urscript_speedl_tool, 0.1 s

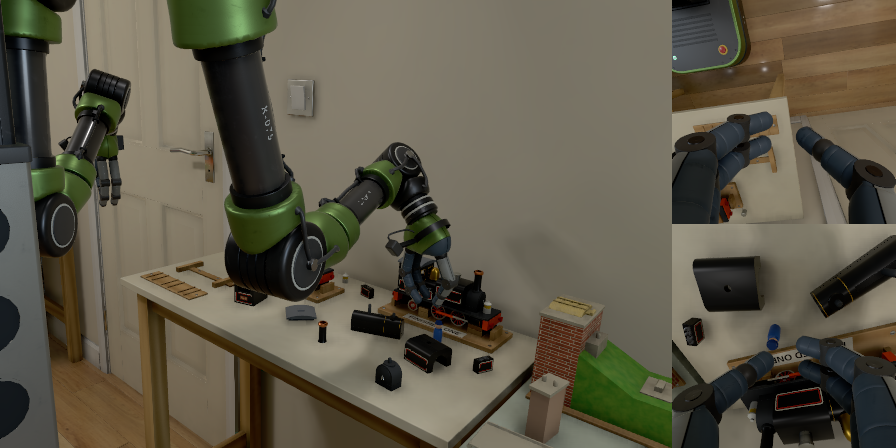R 182 363 904, 13 99 6, -62 4 79, 19, tips 0 -17 144, 12 19 146, -12 19 146. L -490 260 1155, 0 100 0, -58 1 81, 20, tips 0 19 146, 12 -18 147, -12 -18 147. Base. Camera 452, 1 25 97, 100 -4 0

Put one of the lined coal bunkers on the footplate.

speedl(in_tool([-0.013, -0.216, 0.064, -0.05, 0.05, 0.38]), a=5) # right
rq_move(208) # right
set_thumb([0.000, 0.000, 0.000]) # right
set_index([0.000, 0.000, 0.000]) # right
set_middle([0.000, 0.000, 0.000]) # right
speedl(in_tool([0.000, 0.000, 0.000, 0.00, 0.00, 0.00]), a=5) # left
rq_move(213) # left
set_thumb([0.000, 0.000, 0.000]) # left
set_index([0.000, 0.000, 0.000]) # left
set_middle([0.000, 0.000, 0.000]) # left
set_base([0.000, 0.000, 0.00])
